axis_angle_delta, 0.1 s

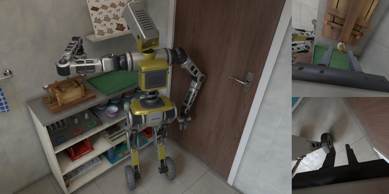R 81 -330 466, 0 0 -100, 0 -100 0, 30. L 304 430 1035, 0 0 -100, 86 50 0, 42. Base. Camera -1228 371 1743, 81 -23 -55, -27 -96 0

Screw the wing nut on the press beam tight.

left position: 0.1 0.1 0.0; rotation: 0.00 0.00 1.00 4.0
